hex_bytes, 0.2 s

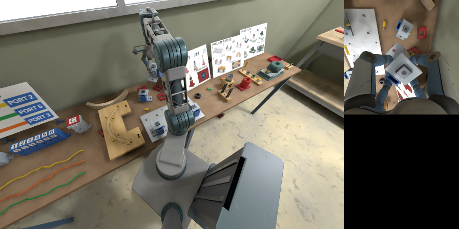R -114 439 677, -2 99 10, 30 -9 95, 66, tips 0 -43 156, 43 0 157, 0 41 156, -45 0 157. Base. Head -55 55. Camera 1546, 0 82 57, 100 0 0

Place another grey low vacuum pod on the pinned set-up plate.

7F47417BF7AE831642AE9800800800800800800800800800800800800800800800800800
